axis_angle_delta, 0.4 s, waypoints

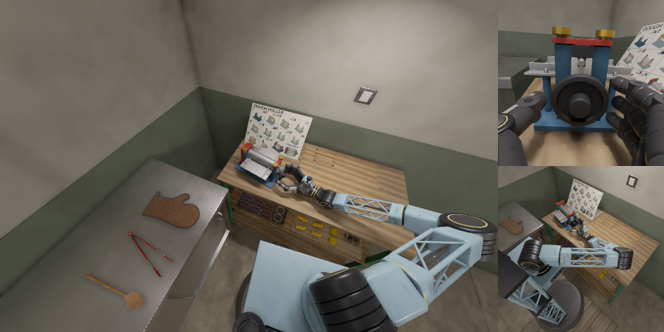R 633 200 942, 32 95 2, 95 -32 0, 96, tips 0 -62 176, 30 52 178, 0 57 178, -30 52 178. Base. Head 17 52. Camera 12 248 1768, 59 17 -79, 29 -96 1

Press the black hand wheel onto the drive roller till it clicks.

position: -0.1 -0.5 0.0; gripper: 10.0; thumb: 0.0 -0.1 0.0; index: 0.0 0.8 0.0; middle: 0.0 0.2 0.0; ring: 0.0 0.7 0.0
base: 0.0 0.0 0.0
head: -0.1 0.0
